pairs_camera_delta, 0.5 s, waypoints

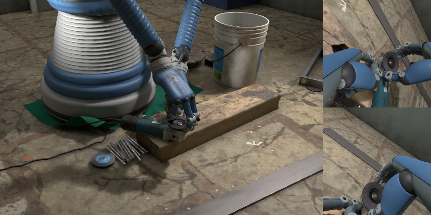R 71 52 1524, -1 87 49, 60 40 -70, 91, tips 26 15 198, 42 133 200, 10 132 200, -19 69 90. L 5 12 1616, -67 56 -49, -63 -78 -4, 0, tips 55 -124 151, 51 -176 193, 10 -65 103, -18 -60 95. Camera 976, 1 -87 -49

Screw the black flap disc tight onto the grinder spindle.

R: position x=+1 y=-2 z=+2 rotation rx=+0.2 ry=-0.3 rz=+0.3 grip=+9 thumb thumb_x=-1 thumb_y=-5 thumb_z=+0 index index_x=+0 index_y=+4 index_z=+0 middle middle_x=+0 middle_y=+4 middle_z=+0 ring ring_x=+0 ring_y=+0 ring_z=+0 | L: position x=+0 y=-3 z=+5 rotation rx=-0.4 ry=+0.5 rz=+0.2 thumb thumb_x=+0 thumb_y=+0 thumb_z=+0 index index_x=+1 index_y=+1 index_z=+1 middle middle_x=+0 middle_y=+0 middle_z=+0 ring ring_x=+0 ring_y=+0 ring_z=+0
